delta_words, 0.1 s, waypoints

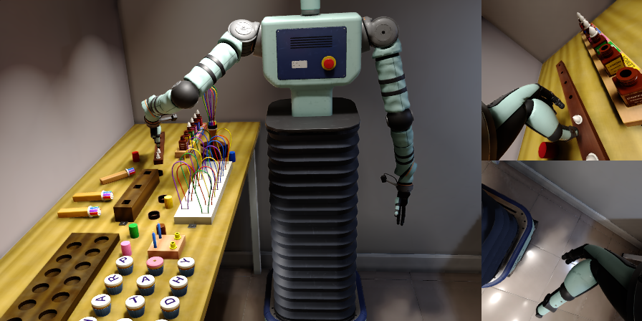R 562 1034 1858, -31 70 -64, 34 71 61, 81, tips 13 -10 103, 18 89 104, 3 90 105. L -382 708 2000, 0 100 0, 33 0 -94, 26, tips 13 -12 105, 13 -66 105, 5 -36 62. Base. Camera 1588, -2 37 93, 100 6 0

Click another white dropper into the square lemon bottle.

R right 0 tipaway 0i500500500m500500500 L down 2 away 1 tipaway 0 close 4t500496500i500503500m500500500 B500500500
